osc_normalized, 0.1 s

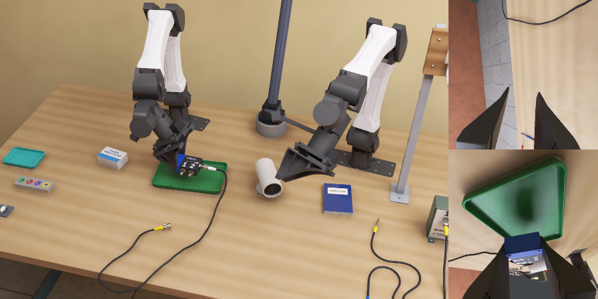R 321 -169 63, -6 57 -82, -100 -6 3, 49. L 406 167 191, 65 -28 -71, -69 17 -70, 42. Camera 1317 432 1042, -71 -32 -63, -39 92 -3

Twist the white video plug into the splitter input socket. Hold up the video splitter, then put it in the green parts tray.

[-0.010, -0.044, -0.044, -0.016, -0.002, 0.040, -0.05, -0.041, 0.023, -0.006, 0.025, 0.048, 0.001, -0.12]
